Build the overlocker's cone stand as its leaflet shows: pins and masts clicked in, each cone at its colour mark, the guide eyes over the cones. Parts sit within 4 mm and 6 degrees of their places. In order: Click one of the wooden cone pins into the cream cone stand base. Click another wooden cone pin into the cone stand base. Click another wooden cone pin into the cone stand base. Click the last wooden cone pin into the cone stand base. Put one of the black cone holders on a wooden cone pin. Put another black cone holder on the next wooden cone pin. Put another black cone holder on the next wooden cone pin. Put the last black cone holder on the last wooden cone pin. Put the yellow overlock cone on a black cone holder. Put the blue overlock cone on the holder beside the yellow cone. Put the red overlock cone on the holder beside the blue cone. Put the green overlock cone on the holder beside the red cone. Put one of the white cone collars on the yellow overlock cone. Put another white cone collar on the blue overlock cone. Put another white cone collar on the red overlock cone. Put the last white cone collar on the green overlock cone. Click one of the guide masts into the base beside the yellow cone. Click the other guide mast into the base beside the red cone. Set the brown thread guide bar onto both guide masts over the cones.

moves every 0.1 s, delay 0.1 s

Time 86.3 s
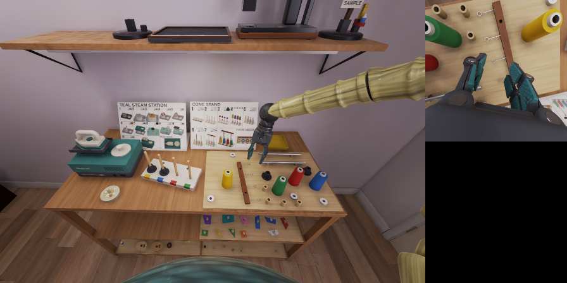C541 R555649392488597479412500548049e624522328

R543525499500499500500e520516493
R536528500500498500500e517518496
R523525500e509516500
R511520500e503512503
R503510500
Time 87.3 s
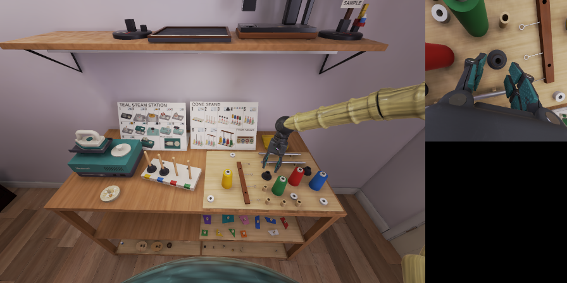C541 R575664392489597478411500546049e634533326

R499519500
R499521500500500499500
R500519499e498511506
R500514500
R500506500
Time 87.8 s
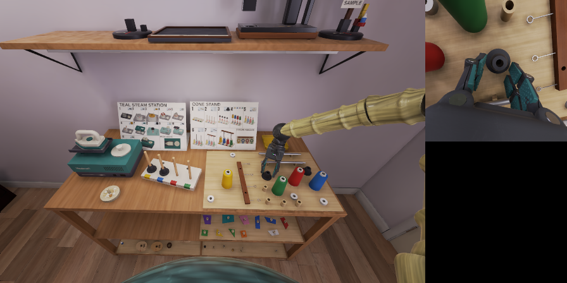C541 R574675392489597478411501546049e632538329

hold
hold
R500500500500500500473
R500500500
hold
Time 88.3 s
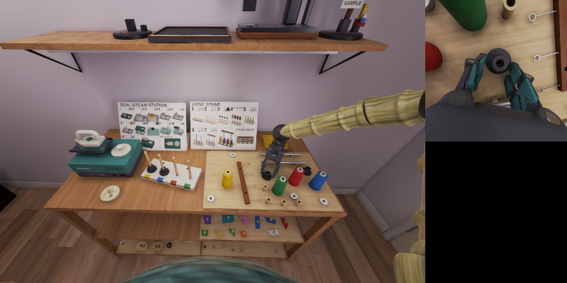C541 R574676392489597478411501546042e632539330

hold
hold
hold
R499489500
R497476500
R489464499e501480491
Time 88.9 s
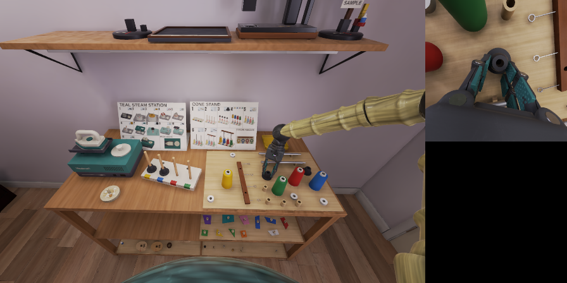C541 R574674392489597478411500546033e632538329

R478458499e496477493
R467462499e486477500
R457469500e480481506
R452475500e476485510
R450479500e473486512
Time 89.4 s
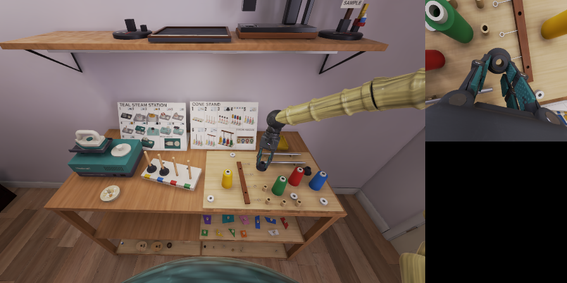C541 R560654392490597478411501546033e627526328

R449482499e471489513
R448485499e470491513
R448487500e469492513
R448486500500500501500e468492513
R448486499e467493513
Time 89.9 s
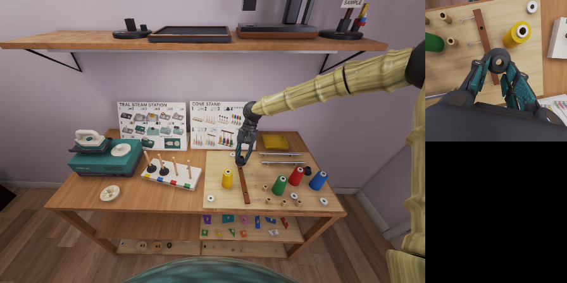C541 R532645391490597478411501546033e610519335

R447486499e467494512
R448487499e466495511
R448487500e465496510
R448487500e464497509
R448487500e463497509
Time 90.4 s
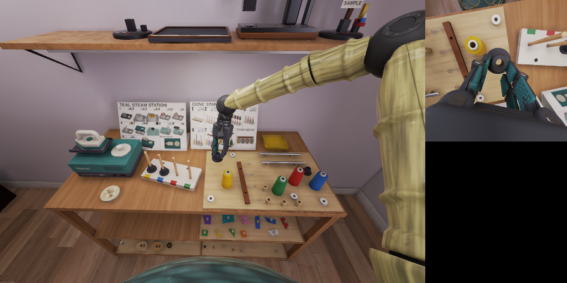C541 R503637390489597478411500546033e591516341

R447488499e463498508
R448489499e463500507
R451491499e465502506
R457494500
R468498500
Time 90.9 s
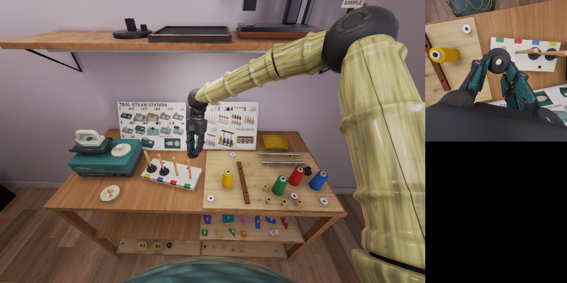C541 R474631389489597478411501546033e570515345

R479501500
R489503500
R495503500
R498503500
hold
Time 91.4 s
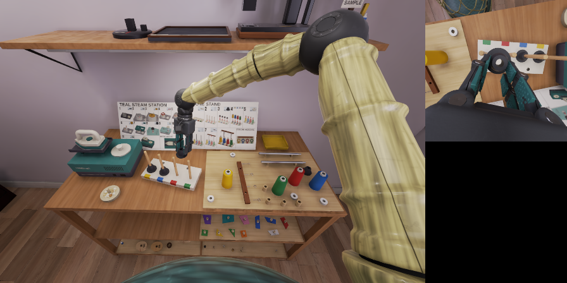C541 R463631389489597478411500546033e560516347

R500501499
hold
hold
hold
R491500499
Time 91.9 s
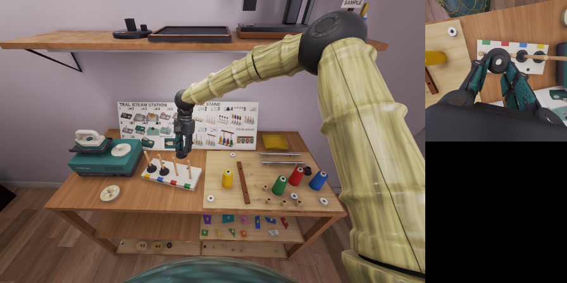C541 R463632389488597478411500546033e560516347

R483500498
R480502498e487506504
R481503498e489507504
R486504499e490505502
R492505499e493504501
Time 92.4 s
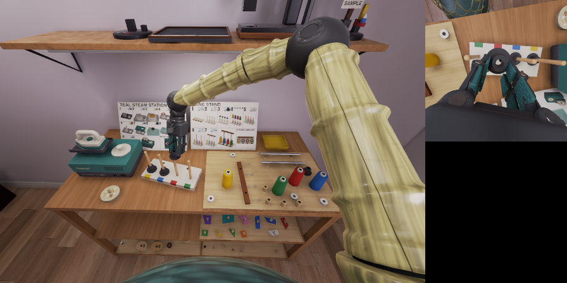C541 R455633388489597478411500546033e554519348

R496507499e497504502
R499510500e498505503
R500515501
R500521500
R499528500
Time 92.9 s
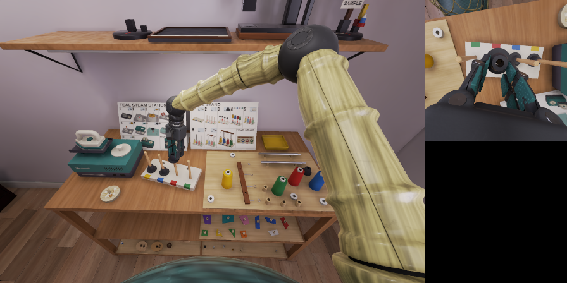C541 R453640388488597477411500546033e551522350

R499535500
R500539500e497525509
R500539500e497526509
R501538500
R500535500
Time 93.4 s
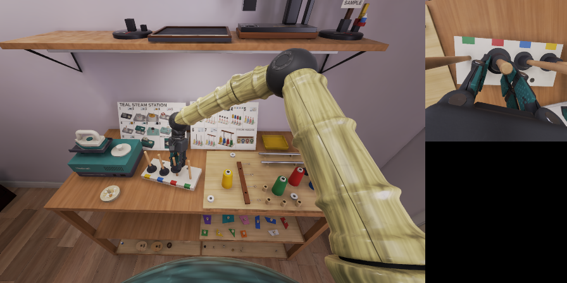C541 R453660388488597477411500546033e548533354

R499526500
R500517500501500500515
R501508500
hold
hold
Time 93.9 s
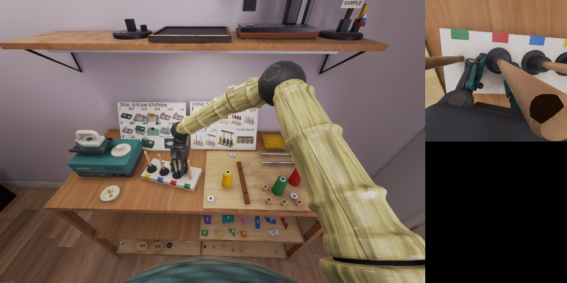C541 R453671388488597478411500546048e545541356

hold
hold
R500488500
R499475500e509486496
R499460500
R501451500
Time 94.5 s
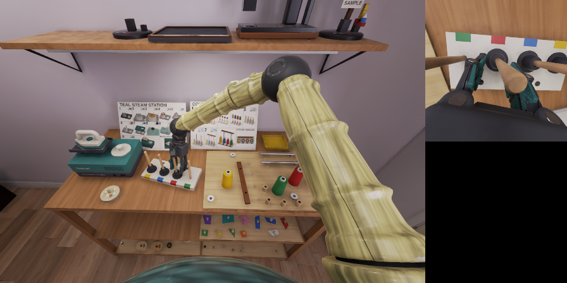C541 R452663388488597478411499546048e546537355

R500446500499501500500e512468489
R502446498499503500500e514469488
R510448500500504500500e519468486
R519451501500506500500e525469485
R532461501499507500500
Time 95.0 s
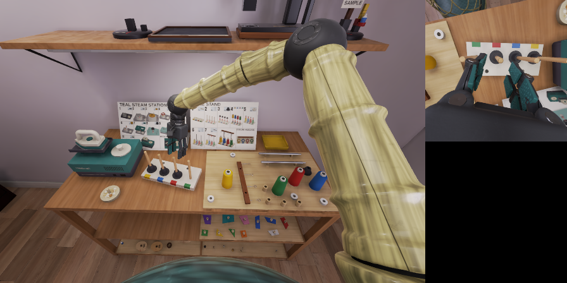C541 R456634388487597479414499550048e554519348

R543472501499507500500
R550486501499507500500e543484487
R554496502499507500500e545491489
R555504502499508500500e542495489
R554508502499508500497e540496488
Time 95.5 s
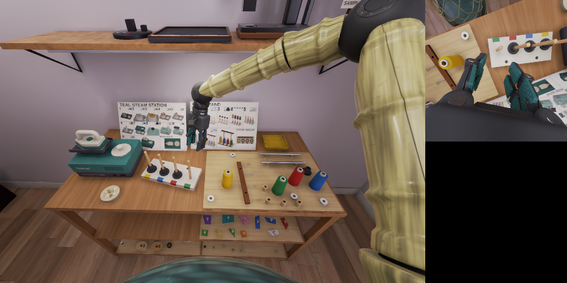C541 R481624389484597481422499562048e575508341

R553510501500508500500e538498489
R553510501500509499500e537499488
R553510502500509499500e536500487
R553510501500509499500e535501486
R553510501500509499500
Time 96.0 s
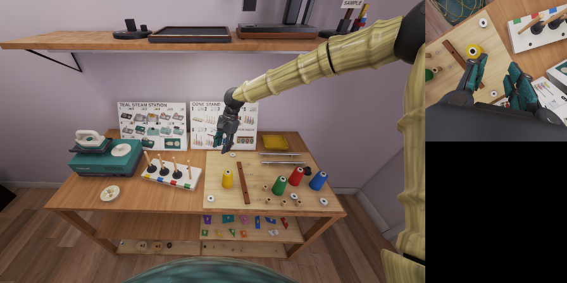C541 R511630391481597484433499574045e597507334

R553510501500509500500
R552510502500509500500e533504485
R553510502499509499500e532506485
R553511502499509499500e530506484
R552510502500509499500e529505483
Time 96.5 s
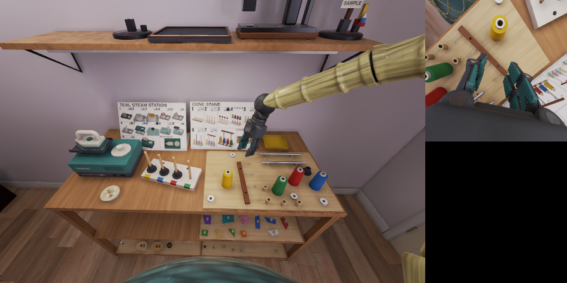C541 R541635392478597487447500585045e616509325

R552510501500509499500e529506483
R553510501500509499497e528507482
R553510502500509500500e527508482
R552510502500508500500e525508483
R552510501500508499500e524509483
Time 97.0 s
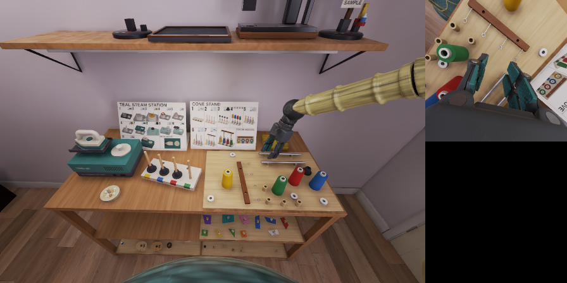C541 R571641394476597491463500593042e633513315

R552510501500509499500e523510483
R552510502500509499500e522511484
R552511502500508499500e521512485
R552512502500507499500e519512486
R552512501500507499500e518512486
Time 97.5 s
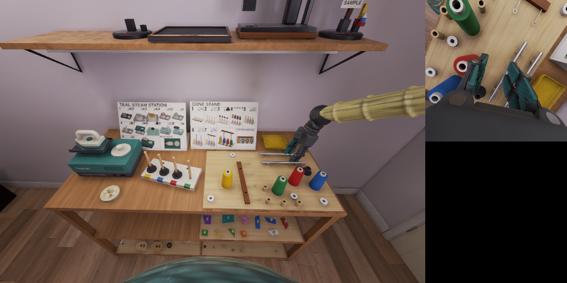C541 R601647395476597495478500598042e646520306

R552513501500508500500e518515487
R550515502500507500500e516517490
R548521502500506499500e513519494
R542524502500506499500e511520497
R528524501500505499500
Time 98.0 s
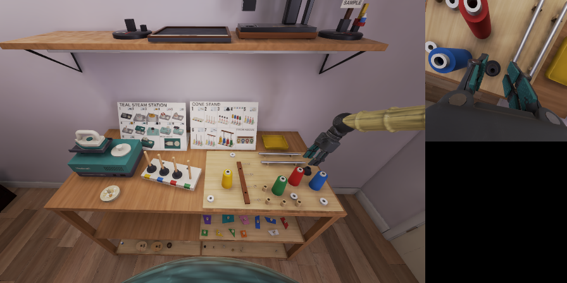C541 R629657396475597497492501600042e656529300

R514520500501503499500
R503510500
R499502500
hold
hold
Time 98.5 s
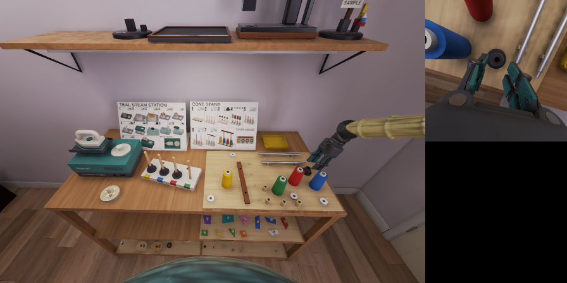C541 R635664397476597499495500600042e658535301

hold
hold
hold
R498498500
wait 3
R499506500
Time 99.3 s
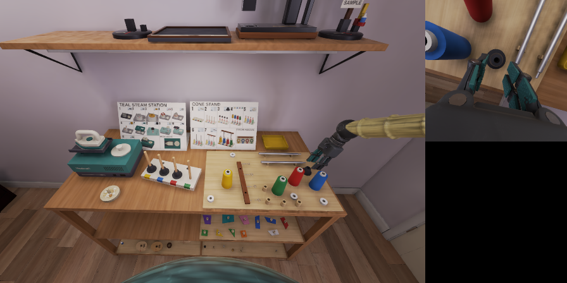C541 R635663397476597499495500600042e658534301

R498513499
R498519499
R499520500500501500500e500513507
R499518500e501512505
R500513499500500500500
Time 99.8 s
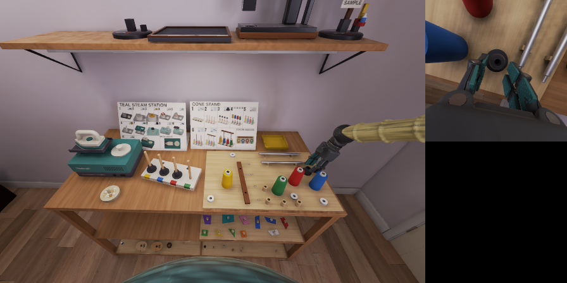C541 R635671397476597499496500600042e657538304

R500506499
hold
hold
R499500500500500500479
hold
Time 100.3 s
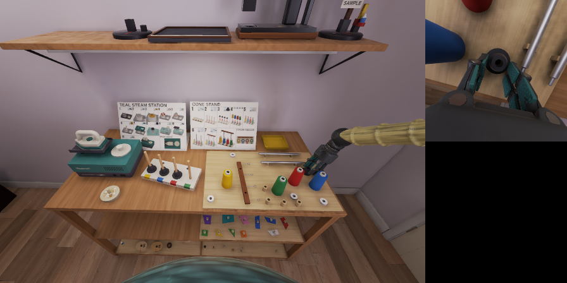C541 R635675397476597499496500600042e657541305

hold
hold
hold
hold
R499488499
R499475499500499500500
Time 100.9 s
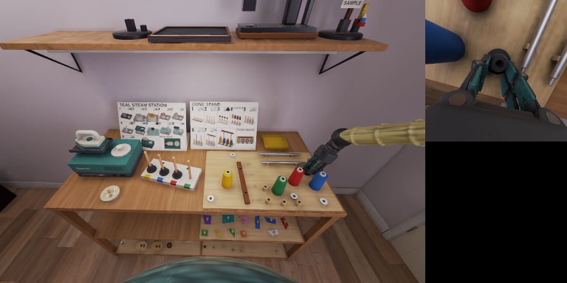C541 R634675396475597498496501600033e657541305

R495461499500496500500e501481488
R489453499500493500500e500478487
R479452499499491500500e496476491
R469456499499490500500e492476496
R460464499499489500500e489478501
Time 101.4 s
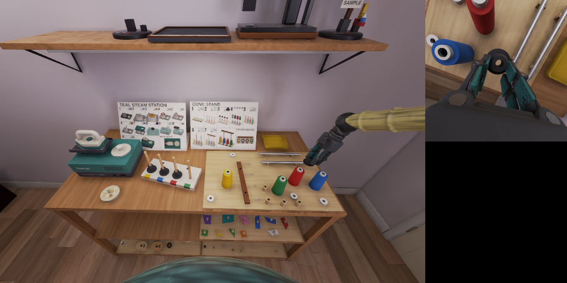C541 R628652396476597496485500599033e657530299

R453472498499489500500e486481506
R450481497500489500500e484484510
R448487497500488501500e483487513
R446491497500488501500e482490517
R446495498500488500500e481492518
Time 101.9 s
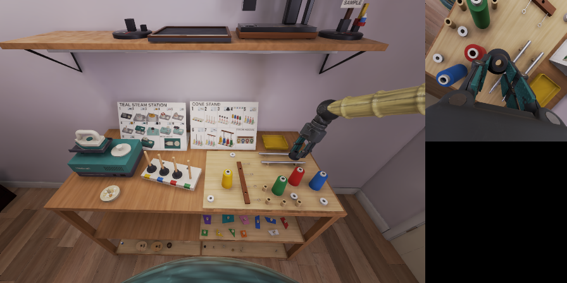C541 R602640394478597491464500593033e649519302

R446496497500488500500e479494520
R446495497500487501500
R447495497500487501500
R447496497499487501500e475496521
R446496497500487501500e475498521
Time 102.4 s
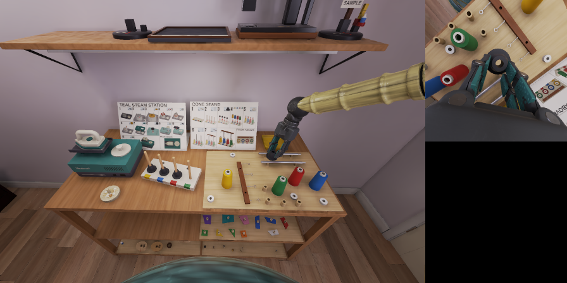C541 R572638393480597485442500581033e636514313

R447496498500487500500e473497521
R447496497500488500500e471497522
R447497497500488501500e470498521
R447496498500487501500e469499520
R447496498500488500500e467500520
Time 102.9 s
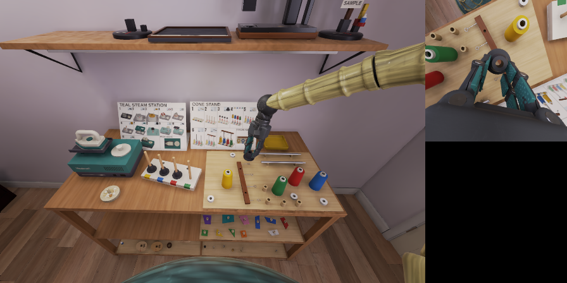C541 R542636391484597481424500565033e620512325

R447496498500488500500e466500520
R447496497500488501500e465501519
R447496497500489501500e465501517
R447496497500489500500e463503517
R446496498500490500500e462503516
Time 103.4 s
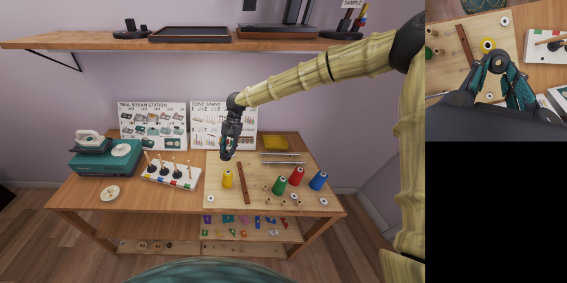C541 R512634389489597477411501545033e600512336

R447497498500490501500e462504515
R451497498501491501500e464504513
R457497498501493500500e468504510
R468498498500495500500
R479499498500496501500
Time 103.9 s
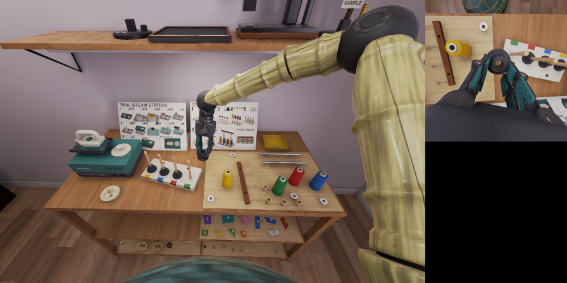C541 R486633387493597476405501530033e579514344

R488499500500498501500
R493499500
R496499500
R498499499
R499499499
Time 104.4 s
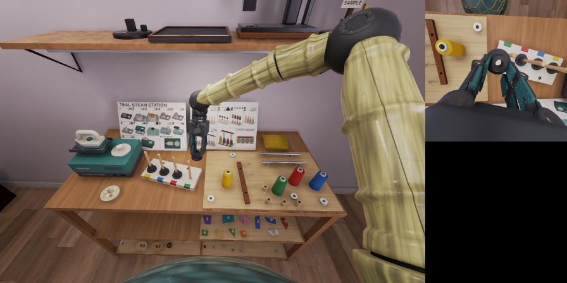C541 R481632387493597475404500527033e574515345

hold
hold
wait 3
R501500500
hold
hold
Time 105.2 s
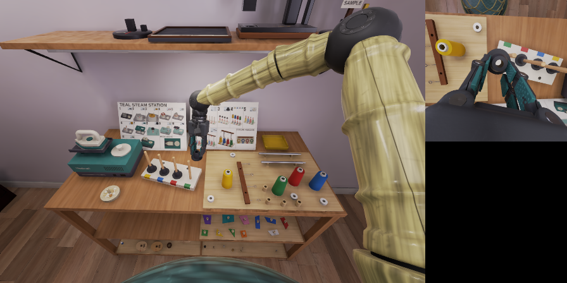C541 R481632387493597475404500528033e574515345

hold
R492500497
R484500495
R481501494
R481502494e488503503
R487504495
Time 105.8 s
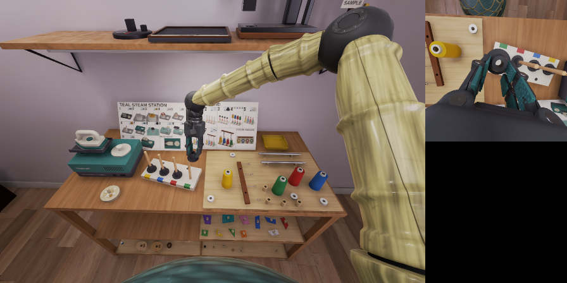C541 R475633385493597475404500527033e569515345

R493506497
R496507499
R498509500
R500514500
R500521500501500501500
